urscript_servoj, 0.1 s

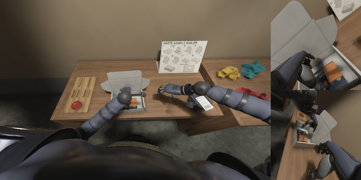R joints 63 62 -90 114 88 -31 -27, 441 -151 172, 4 13 -99, 36 92 14, 72, tips 15 3 124, 21 90 126, 4 90 126, -12 92 121, -27 93 108. L joints 7 15 -39 119 -14 -92 53, 435 102 118, 0 0 -100, -97 -23 0, 68, tips 15 10 124, 15 -103 124, 6 -44 74, -10 -41 66, -21 -39 60. Torso joints 823. Base. Head 8 57. Camera 120 8 720, 53 8 -84, 14 -99 0
servoj([1.0966, 1.0861, -1.5676, 1.9877, 1.5315, -0.5426, -0.4644]) # right
rq_move(64) # right
set_thumb([0.015, 0.003, 0.124]) # right
set_index([0.021, 0.090, 0.126]) # right
set_middle([0.004, 0.090, 0.126]) # right
set_ring([-0.012, 0.092, 0.121]) # right
set_little([-0.027, 0.093, 0.108]) # right
servoj([0.1158, 0.2698, -0.6872, 2.0833, -0.2418, -1.6091, 0.9183]) # left
rq_move(75) # left
set_thumb([0.015, 0.010, 0.124]) # left
set_index([0.015, -0.103, 0.124]) # left
set_middle([0.006, -0.044, 0.074]) # left
set_ring([-0.010, -0.041, 0.066]) # left
set_little([-0.021, -0.039, 0.060]) # left
set_torso([0.823])
set_base([0.000, 0.000, 0.0000])
set_head([0.1407, 1.0006])

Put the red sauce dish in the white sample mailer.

servoj([1.0975, 1.0865, -1.5676, 1.9892, 1.5293, -0.5432, -0.4617]) # right
rq_move(65) # right
set_middle([0.004, 0.090, 0.125]) # right
set_little([-0.028, 0.092, 0.108]) # right
servoj([0.0336, 0.4143, -0.5854, 2.1889, -0.1424, -1.5657, 0.9000]) # left
rq_move(76) # left
set_thumb([0.015, 0.010, 0.123]) # left
set_index([0.015, -0.103, 0.125]) # left
set_little([-0.022, -0.039, 0.060]) # left
set_base([0.000, 0.000, 0.0001])
